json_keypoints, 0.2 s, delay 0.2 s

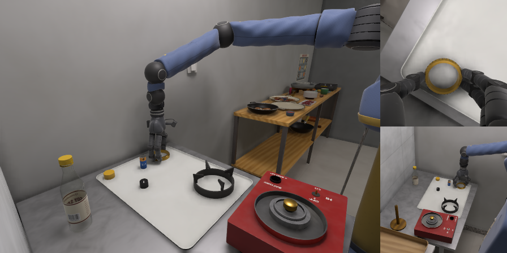R 698 -709 25, 0 1 -100, 67 74 1, 81, tips 0 -53 176, 15 50 178, -15 50 178. Base. Camera 1019 71 446, -50 -80 -33, -85 53 -1
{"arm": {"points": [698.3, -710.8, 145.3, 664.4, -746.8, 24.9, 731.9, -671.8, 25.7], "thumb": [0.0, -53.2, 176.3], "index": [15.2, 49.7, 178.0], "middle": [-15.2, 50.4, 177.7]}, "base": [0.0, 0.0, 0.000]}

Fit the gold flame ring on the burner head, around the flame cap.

{"arm": {"points": [692.9, -667.0, 180.9, 663.6, -697.9, 60.7, 721.1, -634.0, 61.0], "thumb": [0.0, -37.0, 174.5], "index": [15.2, 36.0, 176.9], "middle": [-15.2, 36.8, 176.6]}, "base": [0.0, 0.1, 0.000]}
